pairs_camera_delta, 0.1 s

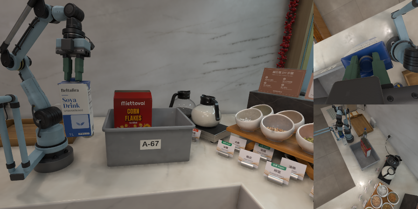R -281 -92 588, -3 100 2, -100 -3 7, 26. Camera 1362, 3 -97 -26

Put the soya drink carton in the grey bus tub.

position x=+47 y=-28 z=+10 rotation rx=+2.3 ry=-10.7 rz=-3.4 grip=-3
